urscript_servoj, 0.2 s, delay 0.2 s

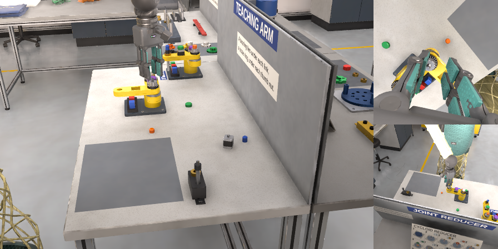R joints 134 7 39 99 -42 -52 113, 722 46 197, 1 0 -100, -86 -51 -1, 33. Torso joints 661. Base. Camera 699 -1199 652, 9 88 -47, 99 -12 -2
servoj([2.3340, 0.1207, 0.6870, 1.7274, -0.7260, -0.9139, 1.9756])
rq_move(180)
set_torso([0.661])
set_base([0.000, 0.000, 0.0000])

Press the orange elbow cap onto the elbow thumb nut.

servoj([2.2876, 0.2497, 0.7569, 1.7875, -0.9025, -0.9657, 1.4705])
set_base([0.000, 0.000, 0.0001])
